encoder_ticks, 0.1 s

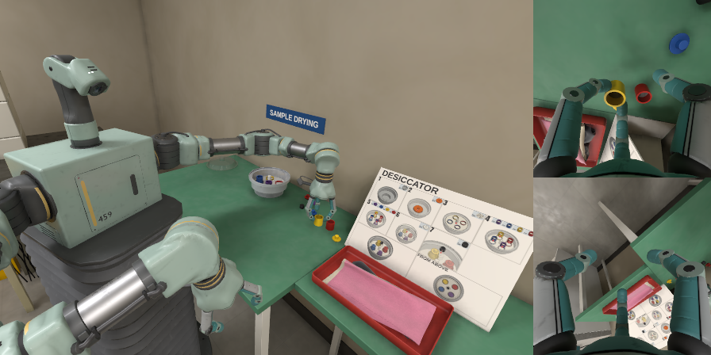R joints 86 30 -76 102 -113 97 132, 489 -30 136, -1 39 -92, -1 92 39, 80, tips 0 -48 147, 41 24 147, -42 24 147. L joints 82 62 -77 79 -134 117 92, 517 477 72, 0 0 -100, -42 91 0, 54, tips 0 56 147, 22 -13 148, -21 -12 148. Torso joints 346. Base. Camera 725 -332 616, -42 79 -44, 87 48 3
3029,2386,1183,3208,766,3146,3552,80,0,-48,147,41,24,147,-42,24,147,2981,2751,1173,2945,521,3376,3098,54,0,56,147,22,-13,148,-21,-12,148,346,0,0,2048

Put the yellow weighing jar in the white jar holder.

3030,2386,1183,3207,766,3147,3552,80,0,-49,147,42,24,147,-42,24,147,3019,2751,1161,2944,513,3414,3077,39,0,56,147,13,-13,145,-12,-11,145,346,0,0,2048
